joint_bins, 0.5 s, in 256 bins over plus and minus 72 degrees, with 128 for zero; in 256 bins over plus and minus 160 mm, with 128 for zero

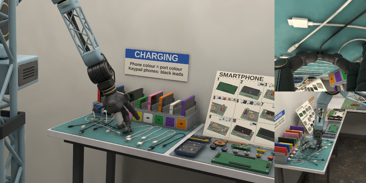R joints -2 63 -29 111 -8 -3 -2, 628 -346 10, 12 -45 -89, 99 2 13, 8, tips 0 -18 158, 30 111 168, 0 14 160, -30 108 169. Torso joints 644. Camera -939 -542 495, 97 10 -20, 12 -99 5

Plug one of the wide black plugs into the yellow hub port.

113 133 115 131 134 127 132 0 128 128 128 128 125 130 128 128 129 128 121 132 128
